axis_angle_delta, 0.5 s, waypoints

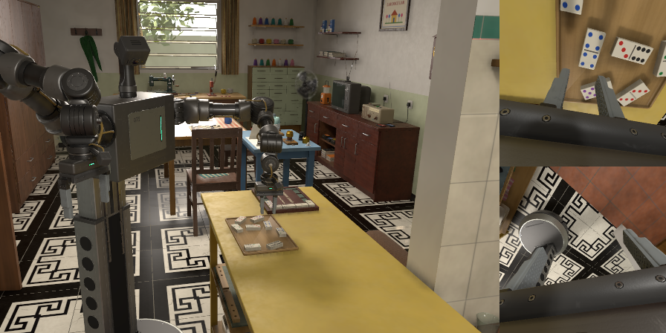R 352 -541 344, 0 0 -100, 0 -100 0, 110. L 508 276 65, -1 0 -100, -84 -54 0, 38. Base. Camera 1114 -1291 734, -39 88 -28, 91 41 2

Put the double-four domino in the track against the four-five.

right position: 0.0 0.0 0.1
left position: 1.1 -2.9 -1.1; rotation: -0.14 -0.36 -0.92 1.1
base: 0.0 0.0 0.0
